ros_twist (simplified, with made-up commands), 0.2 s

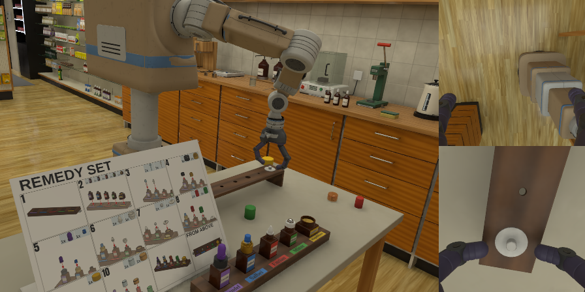R 268 -395 74, 0 0 -100, -16 99 0, 47, tips 0 -33 131, 0 31 130. L 344 323 418, 0 0 -100, 0 -100 0, 126, tips 0 75 146, 0 -74 147. Base. Camera -682 -1106 547, 66 68 -33, 73 -68 6

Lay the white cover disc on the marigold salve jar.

right_twist: {linear: {x: 0.007, y: -0.004, z: -0.044}, angular: {x: 0.00, y: 0.00, z: 0.00}}
right_gripper: {position: 0.047}
right_thumb: {thumb_x: 0.000, thumb_y: 0.000, thumb_z: 0.000}
right_index: {index_x: 0.000, index_y: 0.000, index_z: 0.000}
left_twist: {linear: {x: 0.000, y: 0.000, z: 0.000}, angular: {x: 0.00, y: 0.00, z: 0.00}}
left_gripper: {position: 0.126}
left_thumb: {thumb_x: 0.000, thumb_y: 0.000, thumb_z: 0.000}
left_index: {index_x: 0.000, index_y: 0.000, index_z: 0.000}
cmd_vel: {linear: {x: 0.000, y: 0.000}, angular: {z: 0.00}}
